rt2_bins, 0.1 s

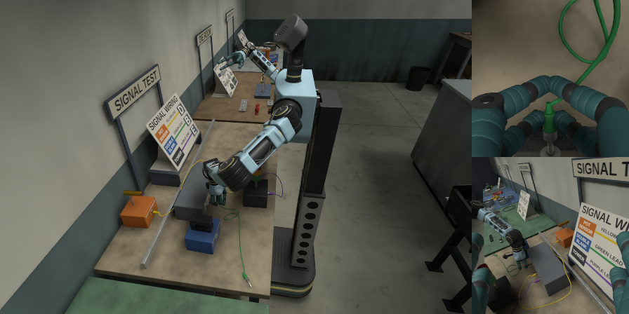R 397 -367 543, 37 91 -16, 89 -40 -21, 112, tips 19 -66 131, 19 66 131, -19 66 131, -19 -66 131. L 348 227 54, -11 1 -99, 4 100 1, 0, tips 19 4 130, 19 -6 130, -19 -12 131, -19 10 131. Base. Camera 99 1082 973, 15 -79 -59, -98 -17 -3

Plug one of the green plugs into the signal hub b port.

0 128 128 128 128 128 128 0 128 128 128 128 128 128 128 128 128 128 128 128 132 128 128 128 125 128 255 128 128 128 128 128 128 128 128 128 128 128 128 128 128 128
